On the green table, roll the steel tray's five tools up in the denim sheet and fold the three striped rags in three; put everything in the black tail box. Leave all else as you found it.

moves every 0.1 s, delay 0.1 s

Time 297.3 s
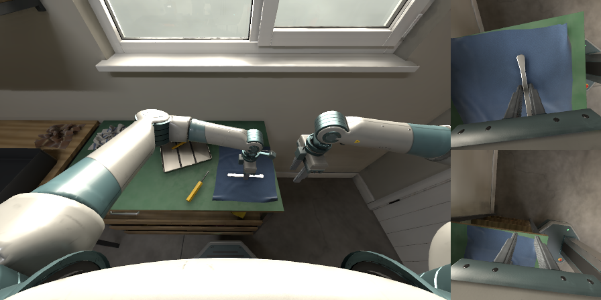C552 R569639326500600500500500400046e647564294 L523670341500600500496500400018e440583337 E500552

hold
L499499499500500500511
hold
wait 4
L498487499
L497476499
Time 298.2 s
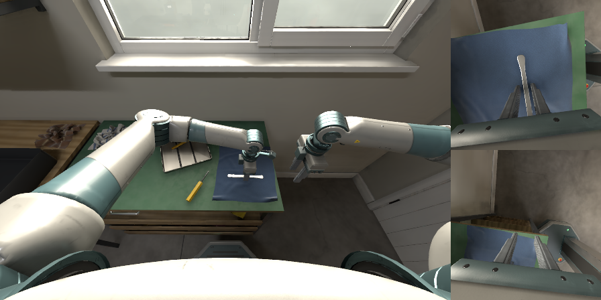C552 R569639326500600500500500400046e647564294 L523670341500600500496500400029e440583337 E500552

L494467500501499500500
L491465502501498500500
L485469506501497500500
L479473511501496500500e480480505
L470478517500495500500
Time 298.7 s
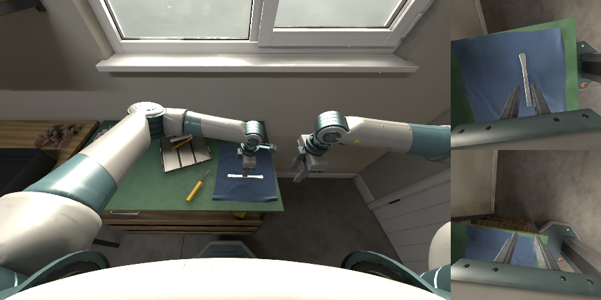C552 R569639326500600500500500400046e647564294 L521659342500600501498501400029e437577339 E500552

L463480523500495500500
L457482528500495500500
L452484532501495500500
L449486536501495500500
L446487538501494500500
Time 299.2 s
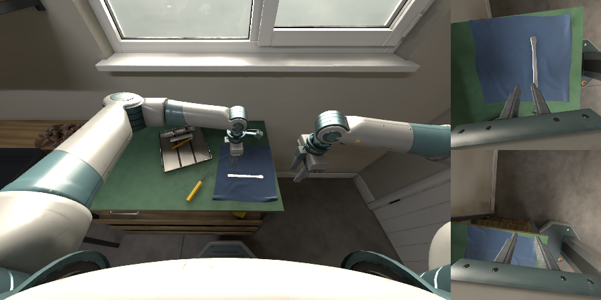C552 R570638326500600500500500400046e647564294 L506651351500600502505502400029e423570340 E500552

L444489540501494500500
L443490541501495500500e460489491
L443492541501495500500e464488491
L445493541501495500500
L448496539502494500500
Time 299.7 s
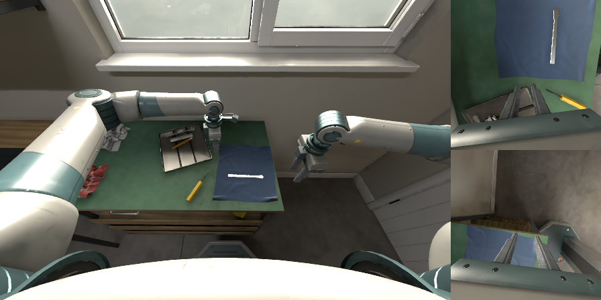C552 R570638326500600500500500400046e648564294 L482647370501600503513503401029e402564335 E500552

L450497538502494500500
L450499538502495500500
L449500540502495500500
L447502542502495500500
L446503544502494500500
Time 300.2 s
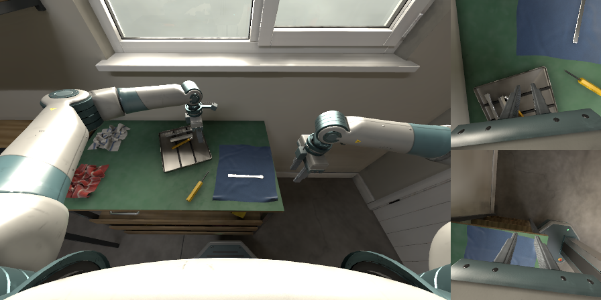C552 R570638326500600500500500400046e648564294 L463646384501600504520504402029e395564332 E500552

L447504545502494500500e496502498
L448506545502494500500e500503499
L450508542503495500500e503505501
L454510539503495500500e507505503
L460512533503495500500e509509503
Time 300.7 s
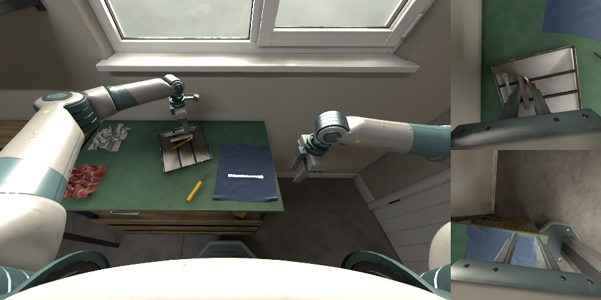C552 R570639326500600500500500400046e648564293 L442648403501600506528506404029e392565331 E500552

L466513527503495501500e512510505
L476514519502495500500
L484515512502496500500
L491518506
L495519502
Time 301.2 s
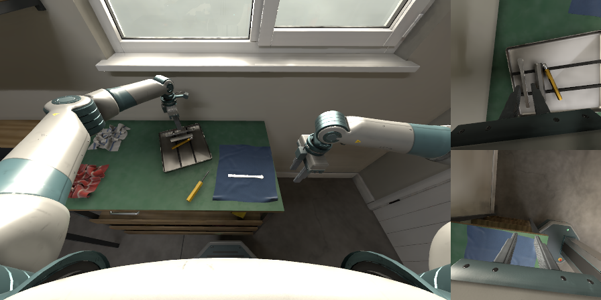C552 R570638326500600500500500400046e648564293 L429654414501600508534508406029e395568331 E500552

L497514500
hold
hold
hold
hold
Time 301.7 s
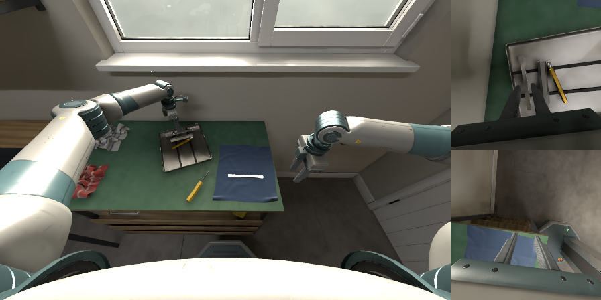C552 R570638326500600500500500400046e648564293 L428659414500600509535509407029e396571331 E500552

L500506499
L499512499
L500517499500501501500
L500518500
L500518500
L499518499
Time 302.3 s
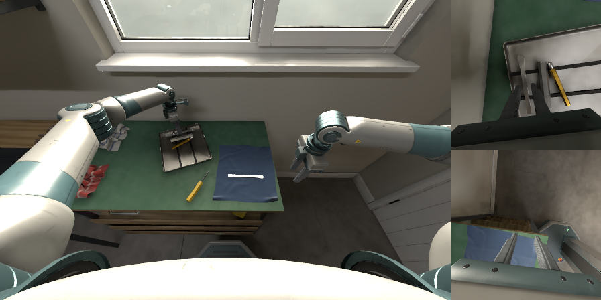C552 R570638326500600500500500400046e648564293 L428664415500600509534509406029e398574332 E500552

L499513499
hold
hold
hold
hold
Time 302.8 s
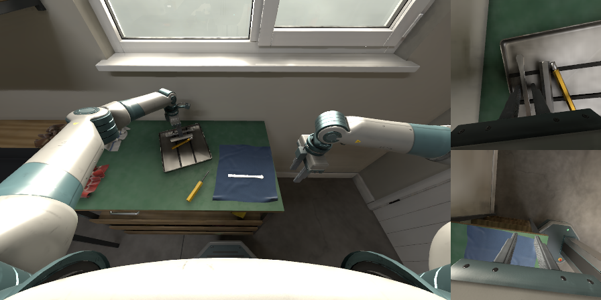C552 R570638326500600500500500400046e648564293 L428669415499600509534509406029e400577332 E500552

L500499498500500500495
hold
L500499499500500500495
hold
L499499499500500500495
hold
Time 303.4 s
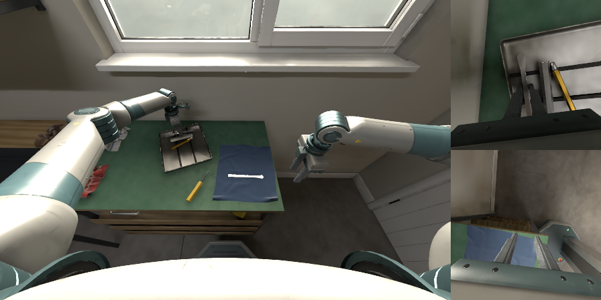C552 R570638326500600500500500400046e648564293 L428669415499600509534509406018e400577332 E500552

hold
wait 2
L500486498500500500505
L501473496e494484502
L504459494
L506454491500501500500
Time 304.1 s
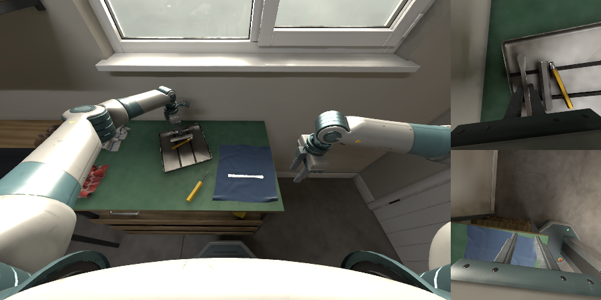C552 R570639326500600500500500400046e648564293 L428665414499600509534509406018e399575331 E500552

L510461486499502499500
L516471482499504499500
L523480477499505500500
L531484472500506500500
L538486466500506500500e495492499
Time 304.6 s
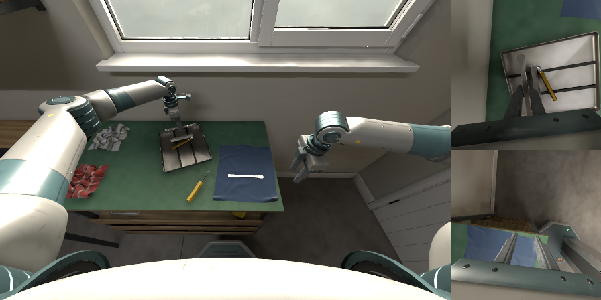C552 R570639326500600500500500400046e648564293 L436651407500600509529509405018e391567330 E500552

L543487462500506499500e498492501
L548489458499506499500
L551490456499506499500
L554492454499506499500
L555493454499506500500
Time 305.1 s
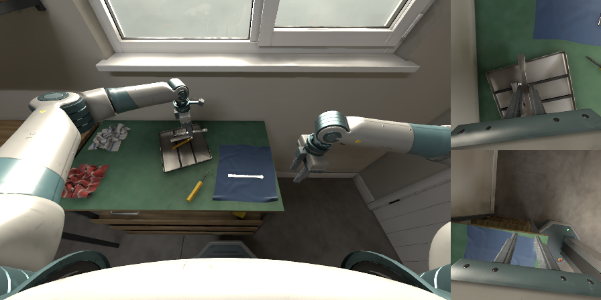C552 R570638326500600500500500400046e648564293 L453647393501600509522509403018e390564330 E500552

L555495454499506500500
L553496456500506500500e523501510
L551497458500505499500e524501510
L549498459500505499500e528501511
L550500460499505499500
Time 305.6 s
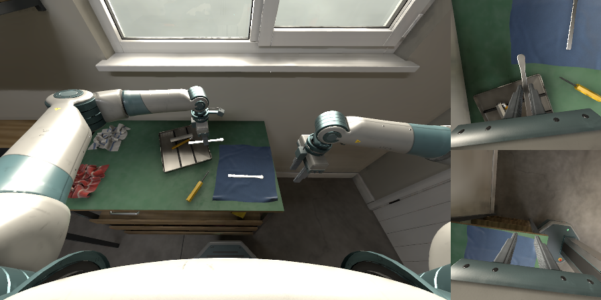C552 R570639326500600500500500400046e648564294 L477646374502600509513509401018e399564334 E500552

L551502460499505500500
L552504459499505500500
L553506458500506500500
L552509458500506499500
L551511459500506499500
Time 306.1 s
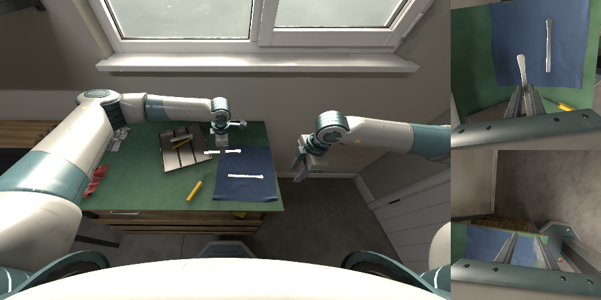C552 R570639326500600500500500400046e648564294 L497648360502600508507508401018e411566338 E500552

L548513462500505499500e544513505
L545515465500505499500
L540517469500505499500
L535519473500505499500
L527521480500504500500
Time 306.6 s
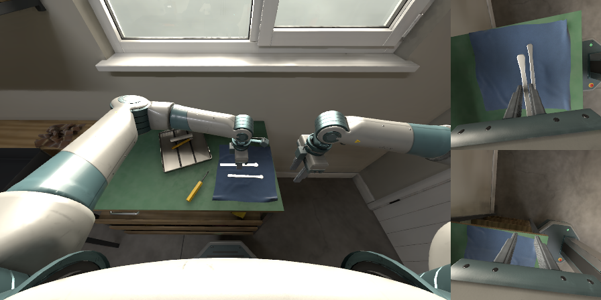C552 R570639326500600500500500400046e647564294 L517655345503600508499508400018e431574340 E500552

L519524485
L512524490
L507522494
L503515496
hold
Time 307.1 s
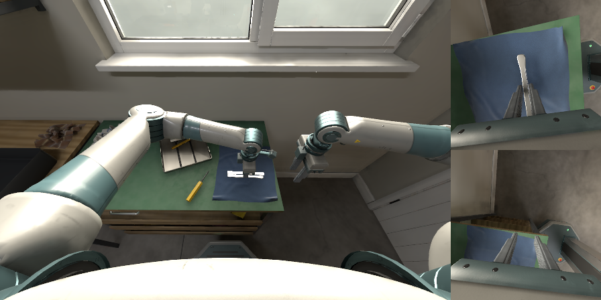C552 R569639326500600500500500400046e647564294 L523664341503600508497508400018e437579338 E500552

hold
hold
hold
L500503499
L500507499
L500510499
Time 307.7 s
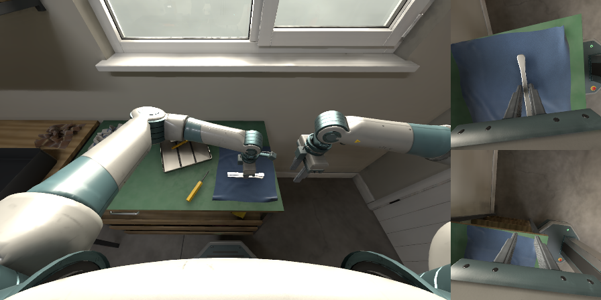C552 R569639326500600500500500400046e647564294 L523666341503600508497508400018e437581338 E500552

L499510500
L499507500
hold
hold
hold
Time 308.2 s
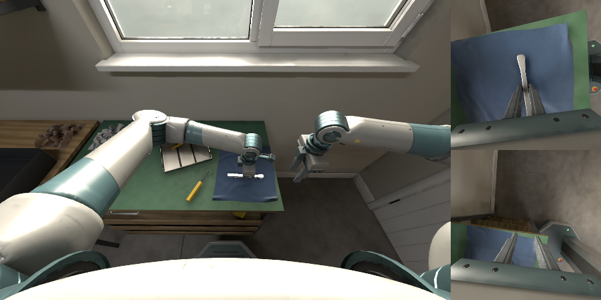C552 R570639326500600500500500400046e647564294 L523669341503600508497508400018e438583337 E500552

hold
hold
L499500499500500500510
hold
hold
hold
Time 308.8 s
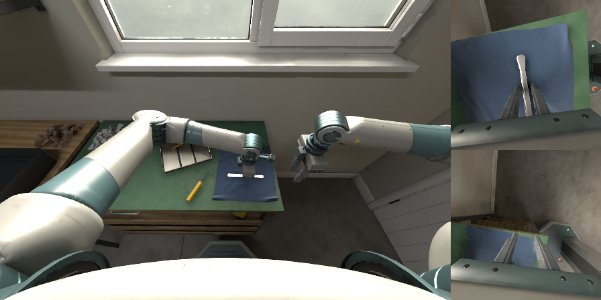C552 R570639326500600500500500400046e647564294 L523670341503600508497508400028e438584337 E500552

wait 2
L499487499
L498476499
L496467500e495480506
L492465501500498500500e492478506
L486469505499497500500e487480505
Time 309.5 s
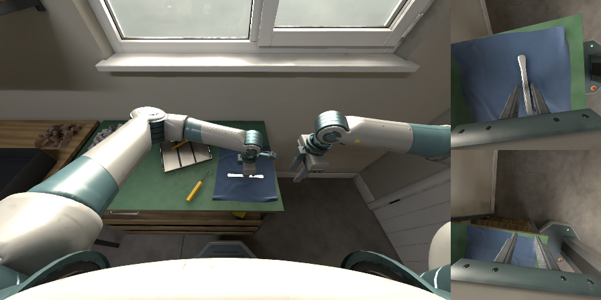C552 R569639326500600500500500400046e647564294 L523663341503600508497508400028e436578339 E500552

L478473510498496501500e481482504
L470478516497495501500e474483503
L463480522498495501503
L456482528498495500500
L451484532498494500500
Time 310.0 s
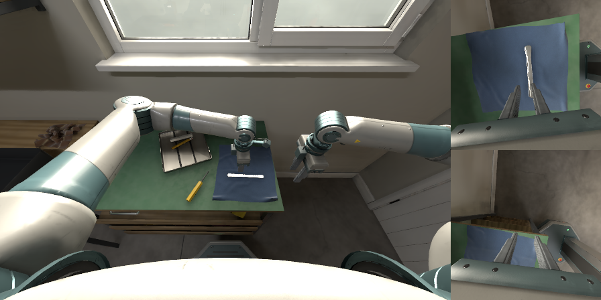C552 R569638326500600500500500400046e647564294 L514653346502600506502506400031e428572340 E500552

L447485535498494500500
L445488537498494501500
L443490538498495501500
L443491539498495501500
L443493538498495501500
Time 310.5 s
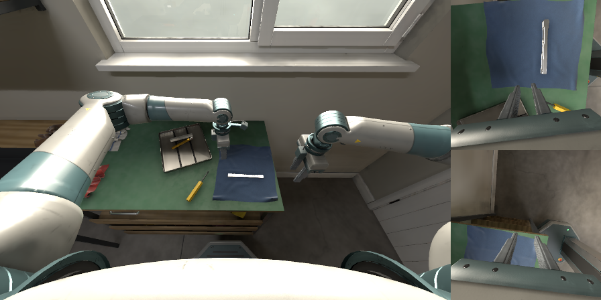C552 R570638326500600500500500400046e648564294 L491648362501600503511503401031e407567337 E500552

L445495537498495501500e470491491
L447497536498494501500
L449498535499494500503
L449500536500494500500
L447502538500495500500
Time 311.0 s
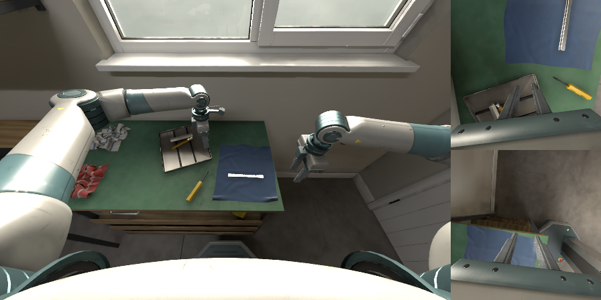C552 R570638326500600500500500400046e648564293 L471646375500600500518500402034e398564334 E500552

L446504540501495500500
L445505540501494500500
L447507539501494501500e495502497
L450508536501494501500e499503499
L456510531501495501500e502505500
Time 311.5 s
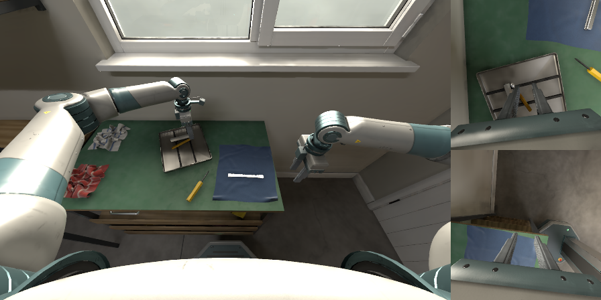C552 R570638326500600500500500400046e648564293 L448649393501600500526499403034e392565330 E500552

L462512526501495500500e504508501
L471514518501495500500e505508502
L480515511
L488517505
L494518502
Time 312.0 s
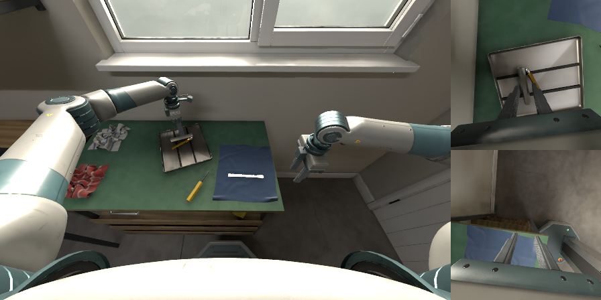C552 R570638326500600500500500400046e648564293 L435653402501600500532499405034e392567330 E500552

L497514500
hold
hold
L500500499500499500500
L500499499
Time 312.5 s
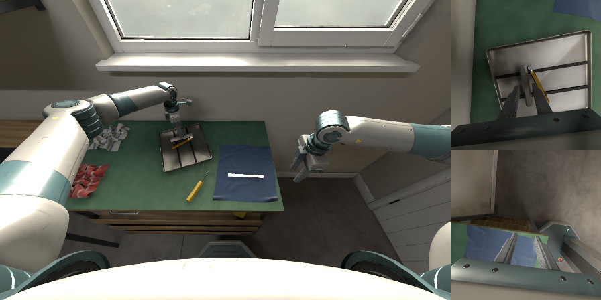C552 R570638326500600500500500400046e648564293 L433658403500600500532500405034e393570330 E500552

hold
hold
L496503497500500500497
L493508496
L493513495
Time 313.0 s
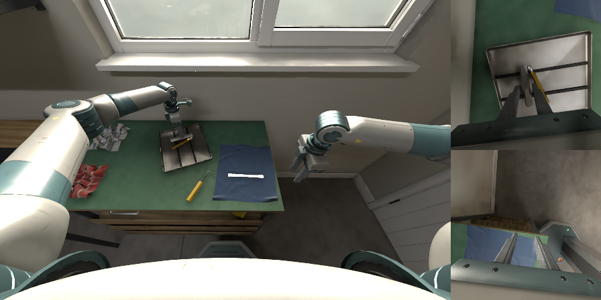C552 R570638326500600500500500400046e648564293 L433659403500600500533500406034e393570330 E500552

L495515497
L498516498
L499516499
L500512499
hold
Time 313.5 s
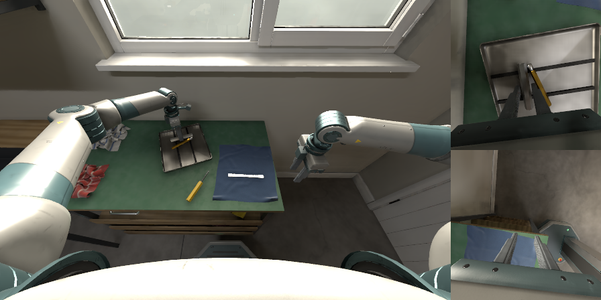C552 R570638326500600500500500400046e648564293 L432666402500600500533500406031e393574329 E500552

hold
hold
hold
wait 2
L499499499500500500495
hold
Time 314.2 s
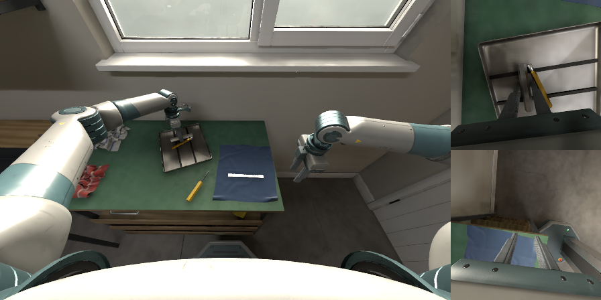C552 R570638326500600500500500400046e648564293 L432667402500600500533500406026e393575329 E500552

L500499499500500500495
hold
L500499499501500500495
hold
L499499498500500500495
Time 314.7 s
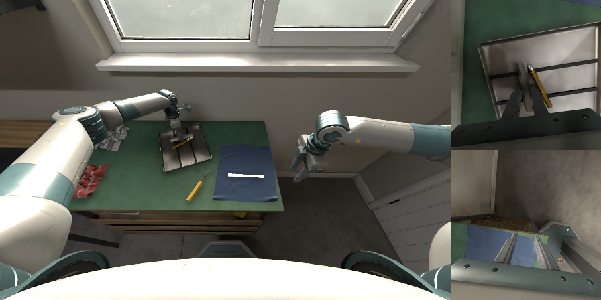C552 R570638326500600500500500400046e648564293 L432667402500600500533500406024e393575329 E500552

hold
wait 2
L500486498
L501473497
L504462495501501500500e492479501
L508460491500502500500e493478501
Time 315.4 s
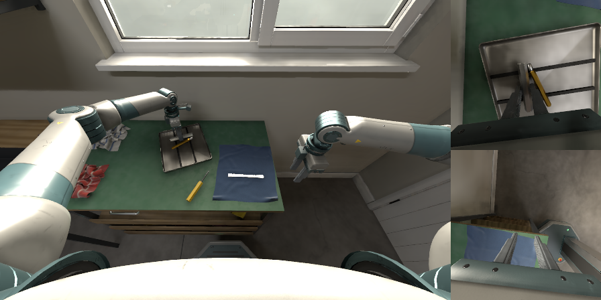C552 R570638326500600500500500400046e648563293 L432664402500600500533500406024e392573329 E500552

L515465486500503500500e495480502
L523473481499505500500
L532480475499506500500
L540483471500506500500
L548486466500506500500
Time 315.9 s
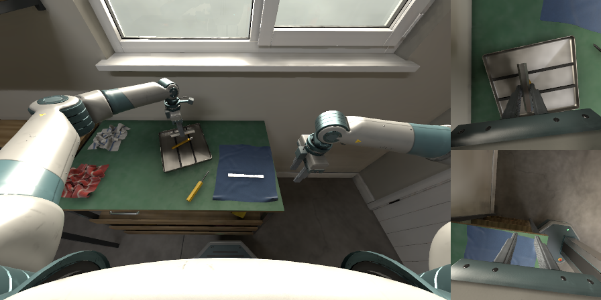C552 R570638326500600500500500400046e648564293 L439651396500600500528500404024e389565329 E500552

L554488463500506500500
L558490461499506499500
L560491460499506499500e523497511
L559493460499507499500
L558495461500507500500
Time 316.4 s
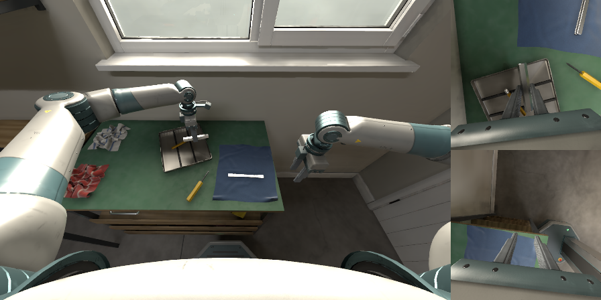C552 R570638326500600500500500400046e648563293 L461647382500600500520500402024e393564331 E500552

L555497463500506500500
L554499465500506500500
L554502465500506500500
L556505465500506499500
L557508465500506499500e545509510
